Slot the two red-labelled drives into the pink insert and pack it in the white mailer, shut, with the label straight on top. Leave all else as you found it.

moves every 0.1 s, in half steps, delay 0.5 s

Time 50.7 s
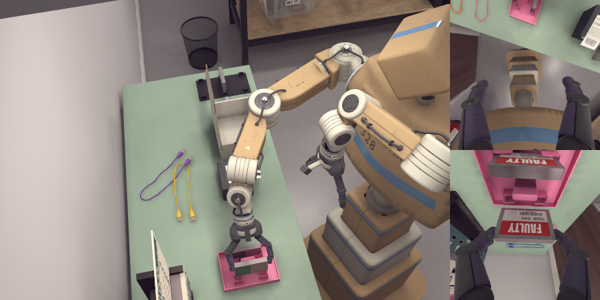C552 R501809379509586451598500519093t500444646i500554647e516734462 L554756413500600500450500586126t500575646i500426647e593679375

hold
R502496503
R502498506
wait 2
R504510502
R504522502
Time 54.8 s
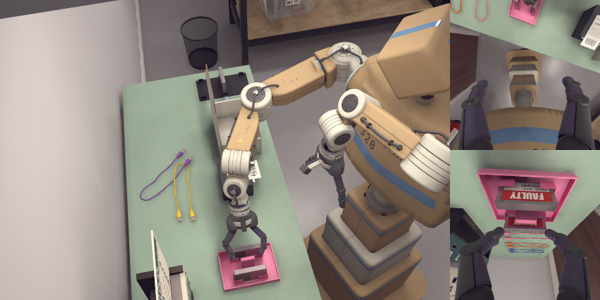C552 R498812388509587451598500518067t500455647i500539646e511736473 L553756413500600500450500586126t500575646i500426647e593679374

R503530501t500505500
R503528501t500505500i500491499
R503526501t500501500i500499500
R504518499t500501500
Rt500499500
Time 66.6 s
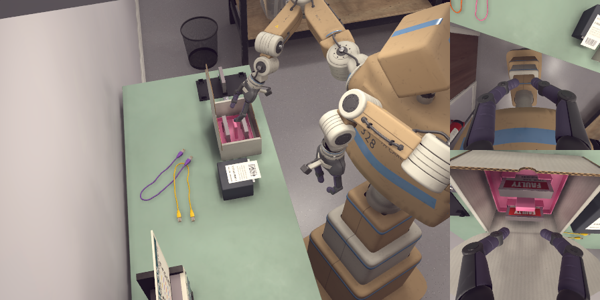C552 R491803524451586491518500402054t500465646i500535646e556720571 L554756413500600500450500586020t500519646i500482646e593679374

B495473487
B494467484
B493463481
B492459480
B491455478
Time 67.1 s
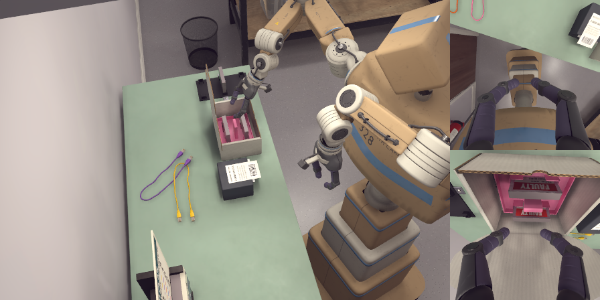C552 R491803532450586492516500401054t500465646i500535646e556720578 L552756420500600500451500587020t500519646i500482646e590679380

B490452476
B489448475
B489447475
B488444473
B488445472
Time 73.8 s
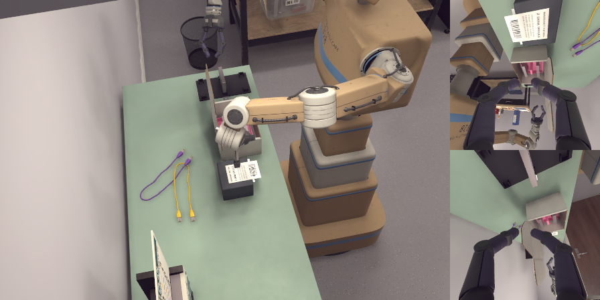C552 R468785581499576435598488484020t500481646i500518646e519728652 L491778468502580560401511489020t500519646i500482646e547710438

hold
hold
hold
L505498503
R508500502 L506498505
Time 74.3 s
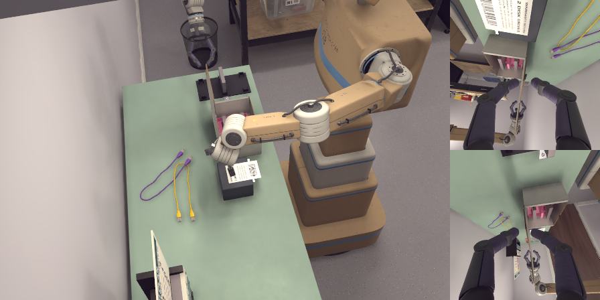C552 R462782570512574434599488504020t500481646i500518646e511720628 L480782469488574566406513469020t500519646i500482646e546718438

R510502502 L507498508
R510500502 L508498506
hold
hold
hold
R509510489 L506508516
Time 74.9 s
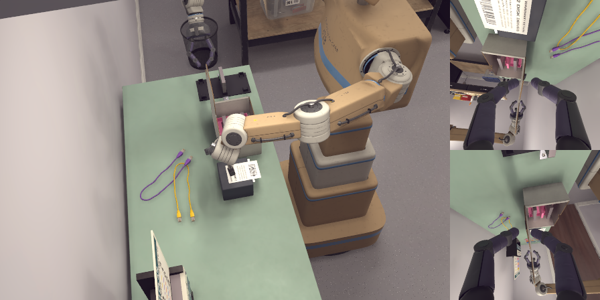C552 R462782570511574434599488504020t500481646i500518646e511720629 L480782470488574566406512469020t500519646i500482646e546718438

R510522478 L505522527
R510528474 L504530530
R510528474 L502528529
R512526475 L500526529
R509522480 L502522525
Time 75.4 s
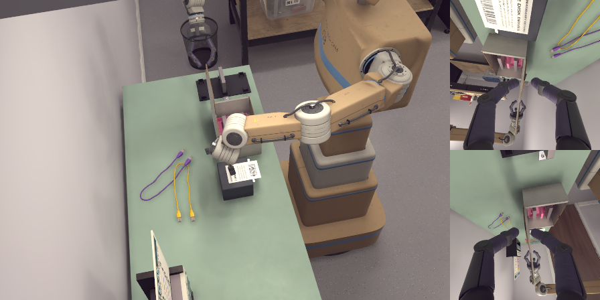C552 R463783569511574434599488504020t500481646i500518646e511721630 L481783471488574566406512469020t500519646i500482646e546719437

R507510490 L504510515
hold
R506498501
Rt500505500i500496500 Lt500495500i500504500
hold
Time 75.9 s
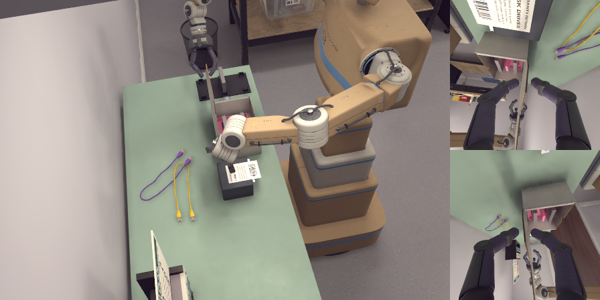C552 R464791563512574434599488504020t500481646i500518646e510726627 L480791479488574566406512470020t500519646i500482646e545724438

Rt500505500i500495500 Lt500495500i500505500
Rt500505500i500495500 Lt500495500i500505500
Rt500505500i500495500 Lt500495500i500505500
Rt500505500i500495500 Lt500495500i500505500
Rt500505500i500495500 Lt500495500i500505500
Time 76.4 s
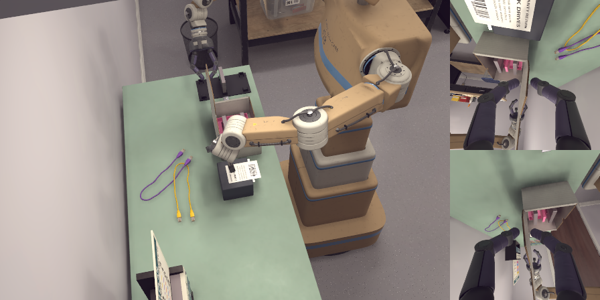C552 R465791562511574434599488504014t500485646i500515646e510727627 L480791479488574566406512469014t500515646i500484646e545725438

Rt500505500i500495500 Lt500495500i500505500
Rt500502499i500497499 Lt500499499i500502499
Rt500505497i500492496 Lt500496498i500506497
Rt500508495i500487493 Lt500493496i500511494
Lt500491496i500513494
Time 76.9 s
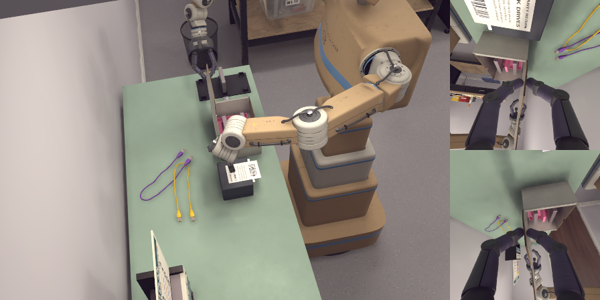C552 R465791562511574434599488504001t500492646i500509647e510727627 L480791479488574566406512469001t500509646i500491647e545725438

Rt500509496i500487494
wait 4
R505494503
L504496500
hold
hold
hold
R515496500499508497500 L514496504499492497500
R524496500499516493500 L523498508501484494500
R530496501500522491500 L528496511502478490500
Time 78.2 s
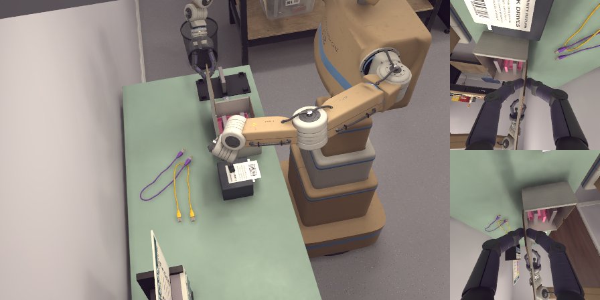C552 R465791562512574434599488504000t500493646i500508646e510727627 L480791479488574566406512469000t500507646i500492646e545725438

R531496499501526489500 L529496513502474490500
R531496495501526489500 L528498515502474490500
R530496492501526489500 L527498517504472491500
R529496489499526488500 L524496520505474489500
R529496489499528488500 L524496520505474489500
R528496487499528488500 L521496521505472489500
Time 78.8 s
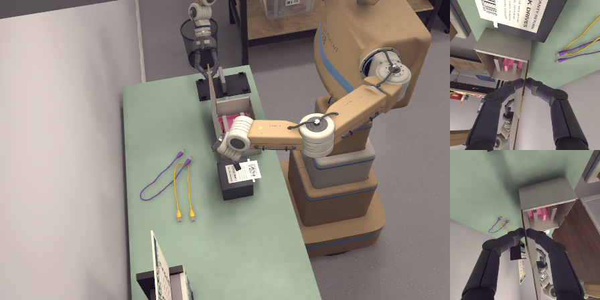C552 R468791562506574433598483491000t500493646i500508646e513731638 L483791480484575564411517458000t500507646i500492646e552728429

R528496487497526488500 L521496521507472490500
R526496486497526488500 L519498522507474490500
R525496485499526488500 L519498522507474490500
R523498484498526490500 L516498523505474489500
R522498481496526489500 L514498522505474489500
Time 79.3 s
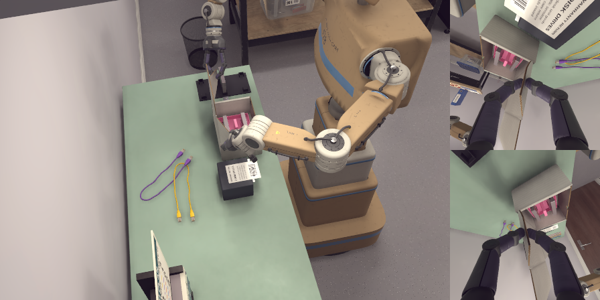C552 R475791561497575433590474466000t500493646i500508646e517737647 L489791484475575561427526437000t500507646i500492646e560733422

R520498481497528488500 L513498524507474490500
R517498482497528488500 L511498523507474490500
R517498482497526488500 L510498522507472490500
R515498481497526488500 L507498523507474490500
R515498478494526489500 L507498523509474491500
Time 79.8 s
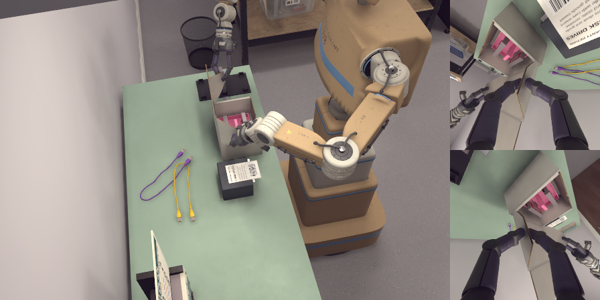C552 R480791558488574434576465446000t500493646i500508647e519741649 L493791489467575558447536423000t500507646i500492647e563737420

R512496479494526489500 L505498522509474491500
R512496479496526489500 L504498524509474491500
R510498478496526489500 L503498523509474491500
R513500482496522489500 L506502520508478493500
R516506485497518492500 L510508520504482495500
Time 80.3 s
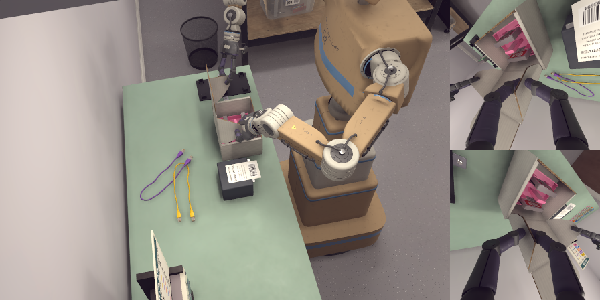C552 R483791553480574436558457431000t500493646i500509647e519743648 L494791494460575553469544416000t500507645i500491647e563739420

R524518496500504500500t500507497i500485492 L523520513500496500500
R534530507503490508500 L534532507496510505500
R534540511504484511500 L536540503492516507500
R531546510504484511500 L532546502491516509500
R524546509505486509500 L528546502491516509500t500495498i500515493
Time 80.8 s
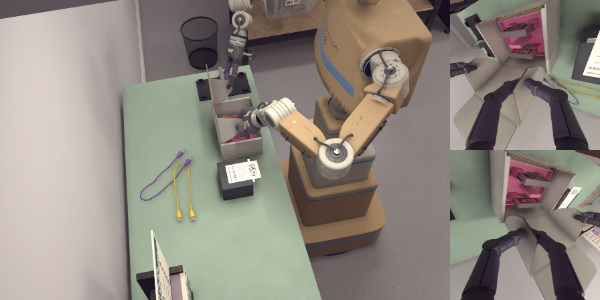C552 R486792548472574439534448421000t500494645i500509647e517745642 L495792500453574548495552415000t500507645i500491647e560741423

R519540507503488508500 L522540501492514507500
R511524505502492505500 L511524501
hold
Rt500505498i500484492
hold
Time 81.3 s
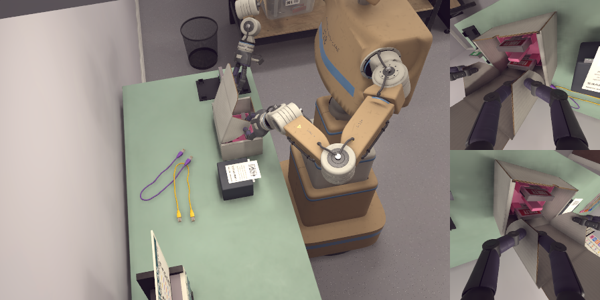C552 R494801549472574439544454423000t500494645i500510647e521752646 L502801501453574548485547413000t500506645i500490647e565748421

Rt500504499i500487494 L502498501
Rt500501500i500496499 Li500516492
Rt500499500i500501500
Rt500497500i500503500
Rt500495500i500504499
hold
Rt500497500
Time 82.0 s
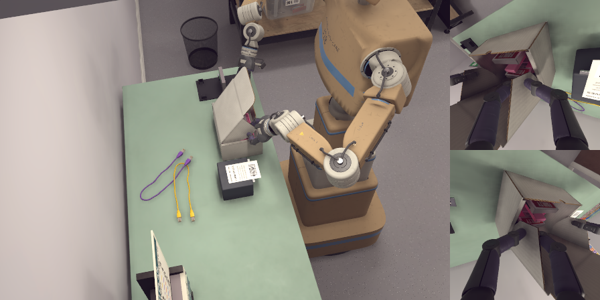C552 R495806550473574439549456425001t500494645i500511648e523754647 L504806501454574548480544413000t500506645i500490647e566749421

hold
R506498501t500499500
R527498504500498500500
R548498511501494503500t500492500i500506500
R546490524501482507500t500478500i500517500
R530478536500470509500t500472500i500521500
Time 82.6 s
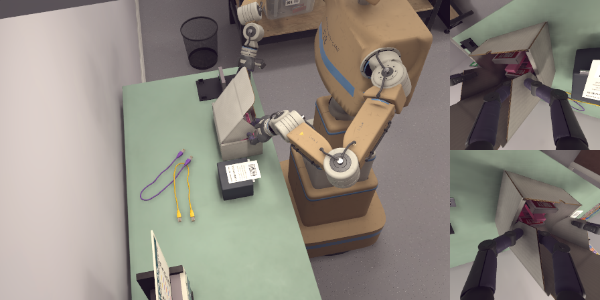C552 R495806550473574439549456425010t500488645i500515647e523754647 L504806501454574548480544413000t500506645i500490647e566749421

R508464550501456512500t500482500 L503498503501502507500
R489454552501444516500t500494500 L504500502501502516500t500496499i500517491
R472436536502438519500 L504500502501504522500
R464422512502440519500 L504500502502504525500e532518488
R457412493502440519500 L504502500502504525500
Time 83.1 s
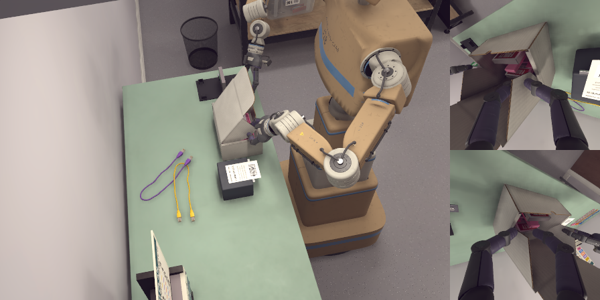C552 R503805553476574437557458430035t500473646i500525647e525754651 L504806501454574548480544413000t500506645i500490647e566749421

R454406485502438519500 L504502500501504527500
R456404482503438517500e442410420 L504500500501504527500
R461412475503442517500e453394410 L504500500503504528500
R470434455502456514500e461412407 L504500502503504528500
R482458434500472509500e474438404 L505500503501504527500
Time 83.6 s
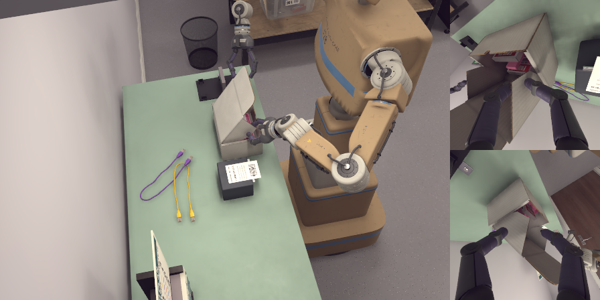C552 R497787561501573431592473472058t500462646i500537647e523740656 L504806501442564550470540413000t500507645i500490647e574754418

R494482422500488504500e483466413 L504500502501504527500
R501498417e487486423 L504500502503504528500
R511510424500500500500 L504500502503504528500
R518516438501500498500 L505500504501504527500
R528524467502502492500 L505500504500504524500
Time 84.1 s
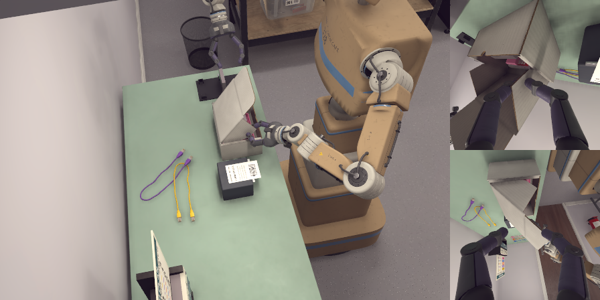C552 R488768551522575438598485516059t500462646i500537647e512718634 L504806501430549552459532415000t500508646i500491647e584761417

R535534496502502486500 L503500503502504521500
R535544510501500483500 L502498505501502512500
R533548509501500483500
R523544506501500498500i500501500
R517536506498500514500i500501500
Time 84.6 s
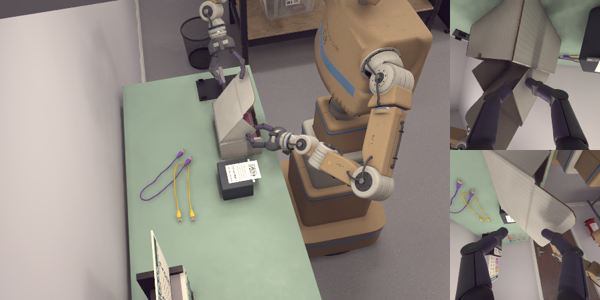C552 R491771533525576439597483518059t500462646i500537647e510718619 L505807501423532554450522416001t500508646i500491647e590766419

R511528505495500524500
R507522503496500529500
R503522503497500531500
R497526501496500529500 L503494499
R489532499496500522500i500501501
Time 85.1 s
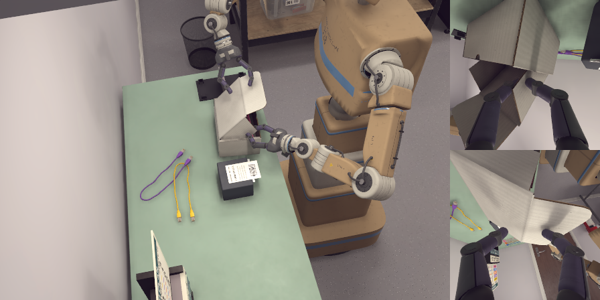C552 R497782534529574439596477517059t500462646i500537646e510726622 L505807501422529555449520416001t500508646i500491647e591768420

R485534500
R488522501499500506500
R495510502i500498501
hold
Ri500497501
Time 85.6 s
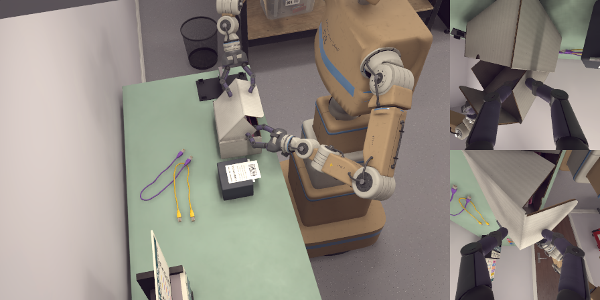C552 R496788534512576436598500518059t500462646i500538646e511731628 L505807501421528555449520416001t500508646i500491647e591768419

Ri500497500
Ri500497500 Lt500495498i500513494
Ri500497500 Lt500498499i500504498
Ri500497500 Lt500501500i500499500
Lt500503500i500497500
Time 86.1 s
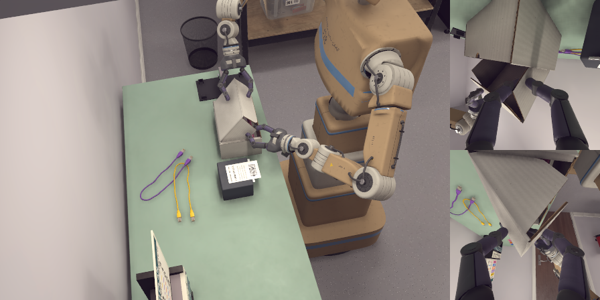C552 R494791534510576436598502518060t500462646i500539647e511733628 L505807501421528555449520416001t500508646i500491647e591768419

Ri500496500 Lt500505500i500495500
Lt500506500i500494499
Ri500496499 Lt500506500i500497500
Lt500502500i500499500
L505500503
L524506505500502500500
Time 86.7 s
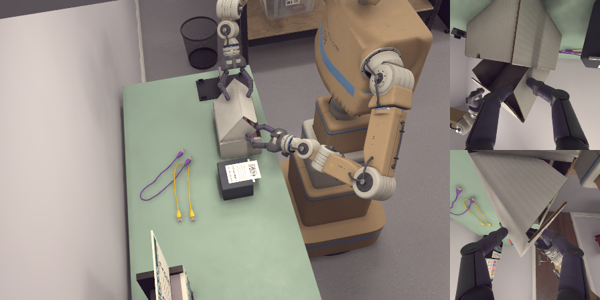C552 R494791534510576436598502518059t500462646i500538647e511733628 L505807501421528555449520417006t500511646i500488647e591768419

L547510504500506500500t500502500i500497500
L555504481499506502500
R501500503499502502500 L551494457500504500500t500503500i500497500
R504506506499504506500i500496500 L544486443506498492500
R508512510498508510500 L533480443514492480500
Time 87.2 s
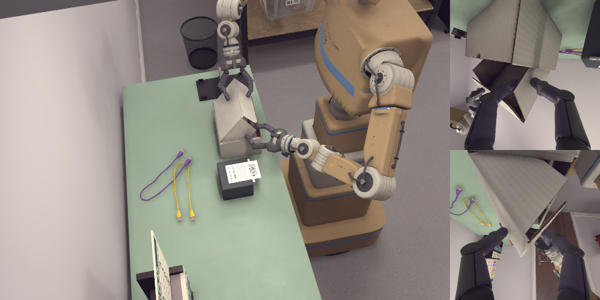C552 R494791534510576436598502518059t500462646i500537646e511733628 L506807501422528555448520417015t500516646i500485647e592768419

R511520509499506513500 L518484456522488466500
R510526507498502514500 L506492468529484456500
R506526505499500517500 L498500471533480452500
R506524505498500519500t500501501 L495504469536480451500
R509518504497500516500 L494506464537480453500
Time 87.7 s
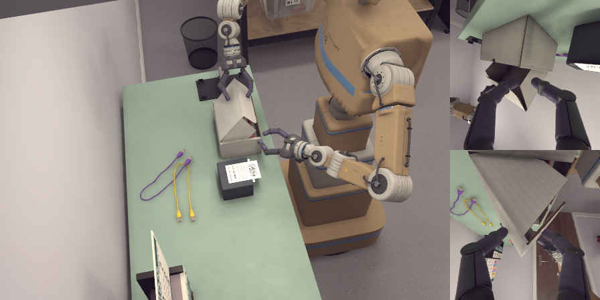C552 R495792534507576436599505516058t500462646i500536646e511735631 L518807492424530557448525418021t500519646i500482647e602758412

R509514504498500514500 L498510462539480454500
Ri500497500 L503512460542480456500
R503504503 L508512459543480458500
R501502503499500502500 L512512459545480459500
Rt500502500 L516514457544480461500
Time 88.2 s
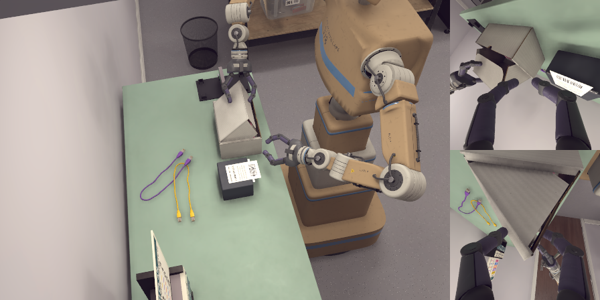C552 R496798535495575434597518514058t500462646i500537646e513740634 L519807482430543556479563425021t500520646i500481647e604748408

L513514458545480464500
L508516458547480464500
Ri500497500 L495520458547482469500
L483520459546482473500
L479516468536486479500
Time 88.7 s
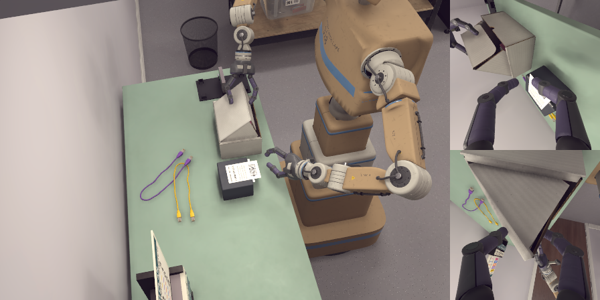C552 R497800535491574433596524514058t500462646i500537646e514741636 L521811471437546562521588456021t500520646i500481647e606744407

Rt500501499 L481512478526490486500
Ri500497500 L489506491512494492500
hold
L501496503
L502496501500500500500
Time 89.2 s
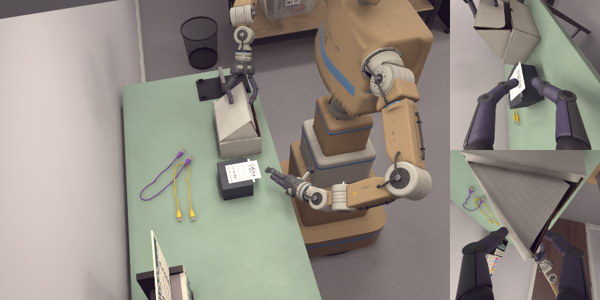C552 R497800535491574433596524514058t500462646i500537647e514741636 L520816459438536569550586500022t500520646i500481647e605749408

hold
hold
Rt500502500
hold
L500498504
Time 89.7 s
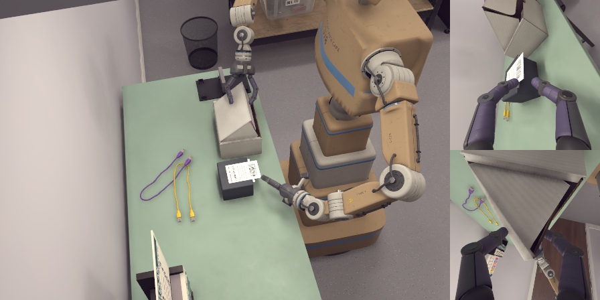C552 R497800535491574433596524514058t500462646i500537647e514741636 L518817457437533570554583509022t500520646i500481647e604751409

L497498505
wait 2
Rt500501501 L502496501
hold
R503502503501500503500 L497498507
R505508503498500508500 L487500518e483506503
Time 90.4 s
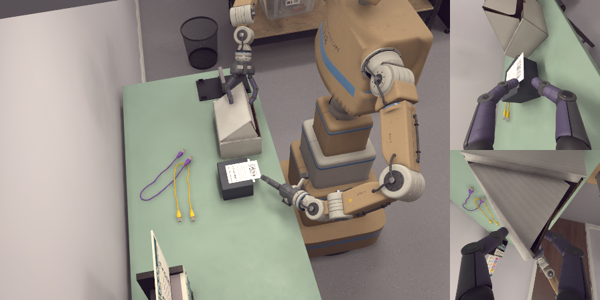C552 R497800535491574433596524514058t500463646i500537647e514741636 L517818457437533570554583510022t500520646i500481647e603752409

R505512503499500513500 L479500528500498500500
R507512503498500514500 L475500530
R507512503499502513500i500497500 L479502528
R507510503499502513500t500501499 L481502527
R507508503499500513500 L485500522t500494500i500506500
R507508503498500510500 L492498512
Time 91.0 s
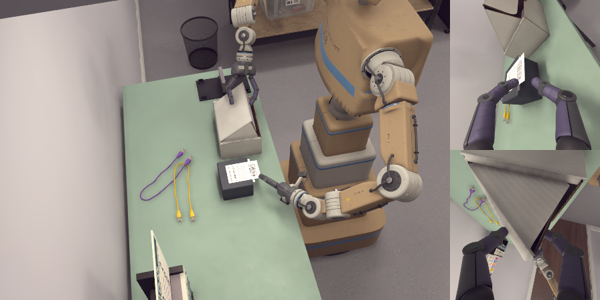C552 R498801535487573433595529514058t500462647i500537647e514743636 L514818460437533570554583510022t500520646i500481647e601753410

R509508504498500510500 Lt500494500i500506500
R509508504499500513500t500502500 Lt500494500i500506500
R507506503t500503500 Lt500494500i500506500
R507504503i500498500 Lt500494500i500506500
R505504503500500496500 Li500504499
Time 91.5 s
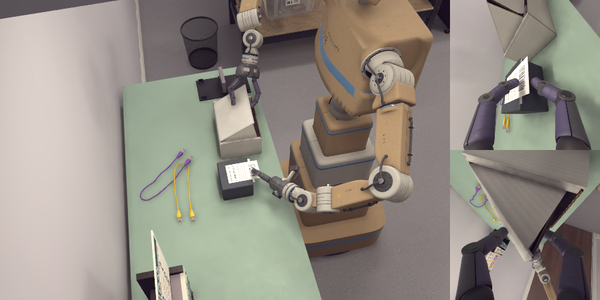C552 R499804535480570432591539513058t500462646i500537647e516746638 L509819465437533570554583510014t500515646i500485647e597756411

R505502503501500489500 Lt500496498i500507497
R504498502501500487500t500505499 Lt500494496i500511494
R504498502502500486500t500503500 Lt500492495i500513493
R504498502502500486500t500505499i500492499 Lt500491496i500514494
R504498502502500486500t500507499i500490498 Li500514494
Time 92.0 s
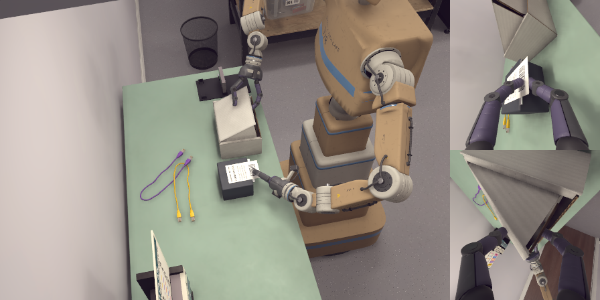C552 R500806536477569432590542512060t500461646i500537647e517748639 L509819465437533570554583510001t500509647i500490648e598756411

R505500503502500486500
R505502503503500484500i500493499
R505502503502500481500
R505504503502500481500t500505500i500497500e493490490 Lt500493497
R507506503502498481500t500504500i500499500
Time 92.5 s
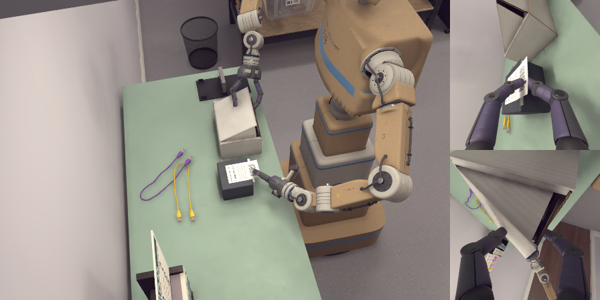C552 R501805536485573433594531513059t500461646i500536647e516746638 L509819466436533570554583510000t500507645i500491647e597756411

R507506503504498482500t500505500i500498500
R508506502503500484500t500505500i500499500
R508508502502500486500t500503500i500501500
R507510503502500486500t500504500i500500501
R505512503502500486500t500501500i500505501
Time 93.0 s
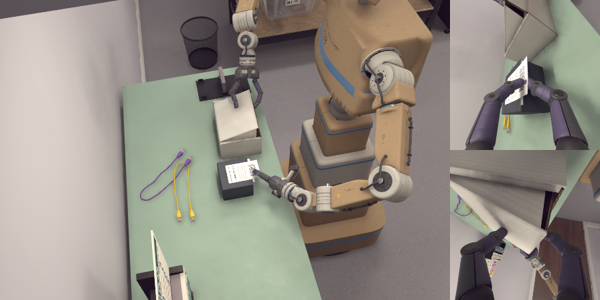C552 R502807536497575434598516513055t500461646i500533646e514744635 L509819466436533570554584510000t500506645i500491647e598756411

R504512502501500489500
R504514502i500503500
R504512502
R504506502501500498500
hold
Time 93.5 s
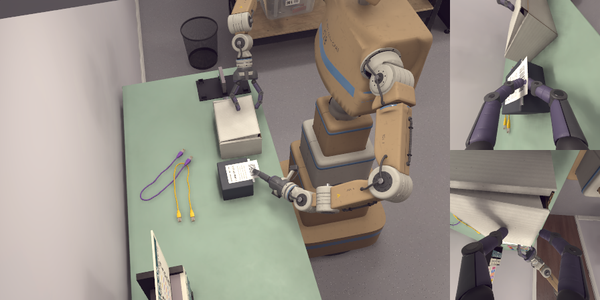C552 R503809536507577436599503514055t500462646i500534647e514745633 L509819466436533570554584510000t500506645i500491647e598756411

hold
R501484503t500505500i500495500 L510490502
R494468504 L520480505
R479466508502500501500t500505500i500495500 L531468505
R469478514504500502500t500505500i500495500 L535456505t500495498i500511495
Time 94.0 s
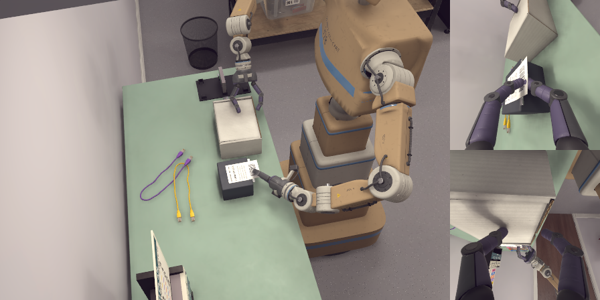C552 R504811536508576436599501514058t500462646i500537647e514746632 L509819466436533570554584510000t500506645i500491647e598756411

R461486517504500500500t500505500i500494500 L530444507t500498499i500507497
R455488517504500500500t500505500i500494500 L523434508t500499499i500505498
R455490517504500500500t500505500i500494500 L516420509t500498499i500506498
R457490517504500502500t500505500i500494500 L512414517i500505498
R459490517504500502500t500505500i500494500 L491432544500504500500t500496498i500506497
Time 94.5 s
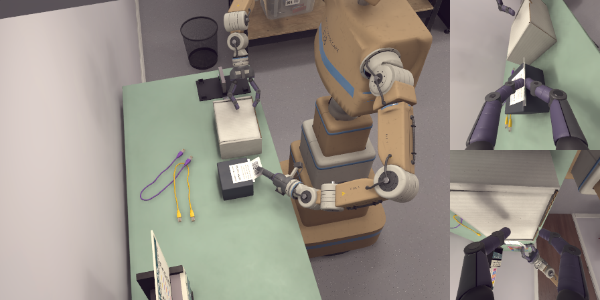C552 R501807537508577437599500514048t500467646i500532647e513743632 L513814466436533570554583510000t500506645i500493646e601753409

R459488517505500503500t500505500i500494500 L468454574t500497499i500505498
R460490515506500501500t500505500i500494500 L452470586
R466492513t500505500i500494500 L448476588502502501500e433544517
R481494509502502501500t500505500i500494500 L453478593t500496498i500506497
Rt500505500i500494500 L460478596499502502500i500508497
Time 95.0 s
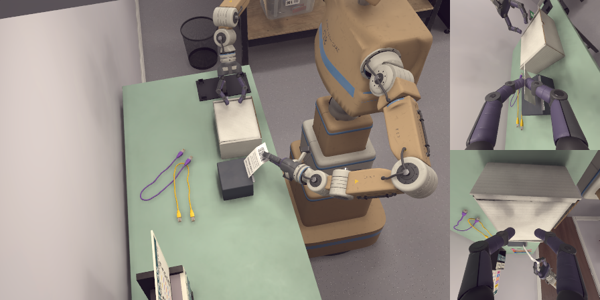C552 R488804542508580440599500514030t500476646i500522647e511737629 L517795471437534570555583509000t500507646i500494646e607740406

Rt500505500i500494500 L467480599t500495498i500509496
R503498503t500505500i500494500 L471486601498502499500t500494497i500510495
Rt500505500i500494500 L476500599t500493497i500511495
Rt500505500i500494499 L481514593500502500500
Rt500505500 L489524567
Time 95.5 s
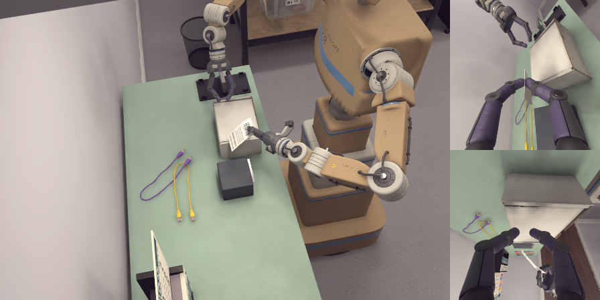C552 R480803544508582443599500514013t500484646i500514647e510734625 L504788494438533572554583509000t500507645i500493646e591751411

Rt500505500 L493526543
Rt500503499i500495498 L499516522t500494498i500509496
Rt500503498i500493497 L502504505t500497499i500506498
Rt500503498 Lt500498499i500504498
Ri500493498
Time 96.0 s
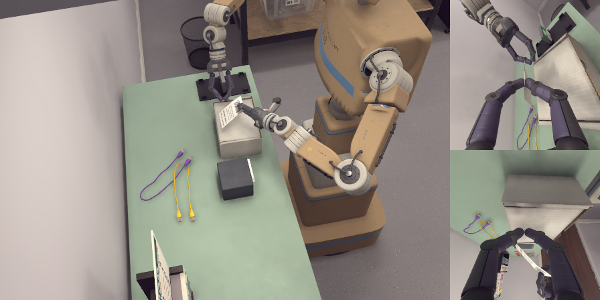C552 R480803544508582443599500513000t500491646i500506647e510734625 L497790518440533572555583508000t500506645i500494646e574763423

Ri500494498
hold
R502498501
R500498500 L503498499
Rt500503499i500495498
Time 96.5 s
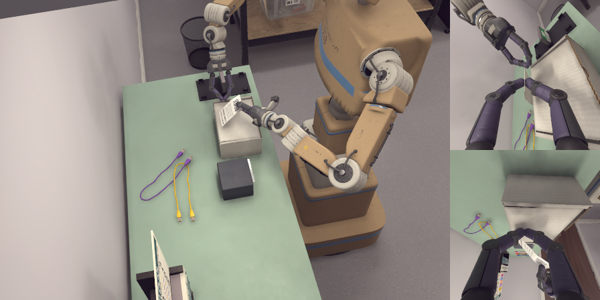C552 R480803544508582443599500513000t500492646i500505646e510734625 L497793521439533572555583508000t500507646i500494646e573765425

hold
hold
R505500480t500503498 L510514502500502500500e500502500
R507502457 L515530505502504501500e505510503
R509502442 L518538504
R511504439 L518540504502502501500
